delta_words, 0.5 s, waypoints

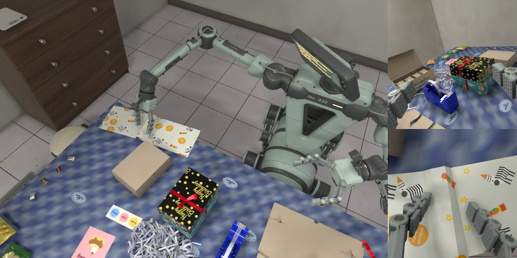R -229 953 746, -20 94 -27, -75 3 66, 69. L 328 719 351, -98 7 -17, -17 1 99, 116. Camera 972, 0 79 61, 100 -1 0

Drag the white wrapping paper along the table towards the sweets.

R left 83 down 6 away 45 tipaway 1 ccw 4 tipleft 1 close 1 L left 1 tipaway 0
